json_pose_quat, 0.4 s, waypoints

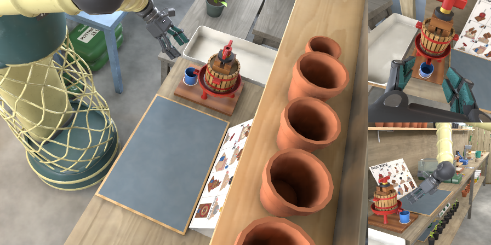R 549 284 179, 72 11 -68, 15 -99 0, 74. Base. Camera 962 -488 1010, -22 49 -84, 86 51 8
{"arm": {"position": [0.549, 0.284, 0.179], "rotation": [0.031, -0.914, -0.066, -0.399], "gripper": 0.074}, "base": [0.000, 0.000, 0.000]}

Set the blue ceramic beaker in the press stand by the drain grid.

{"arm": {"position": [0.540, 0.284, 0.199], "rotation": [0.030, -0.914, -0.065, -0.399]}}
